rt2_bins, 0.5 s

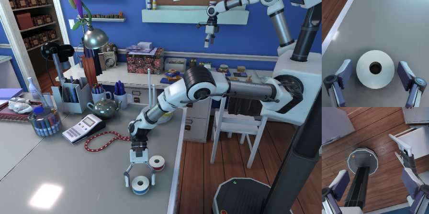R 563 -247 322, 0 0 -100, 0 -100 0, 96. L 453 708 23, -42 57 -71, 81 59 0, 84. Camera 120 1090 684, 45 -72 -53, -85 -53 -1

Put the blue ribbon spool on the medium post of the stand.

0 128 128 128 128 128 128 0 128 128 129 129 127 128 100
